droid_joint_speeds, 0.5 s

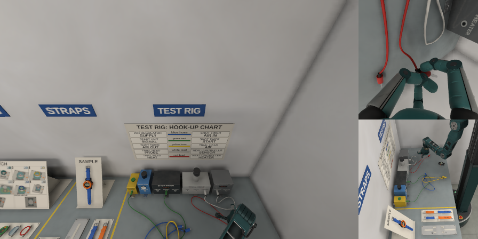R joints 49 9 92 2 -102 1, 377 -333 851, 43 -47 -77, 48 -60 64, 22, tips 0 29 106, 12 7 135, -13 7 135. Torso joints 753. Base. Head 0 33. Camera 119 0 1668, 84 0 -55, 0 -100 0

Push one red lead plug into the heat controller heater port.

[0.03, 0.06, -0.07, -0.05, 0.02, -0.74, 0.95, 0.000, 0.000, 0.000, 0.000, 0.000, 0.000, 0.000, 0.000, 0.000, 0.000, 0.000, 0.000, 0.000, 0.00, 0.00]
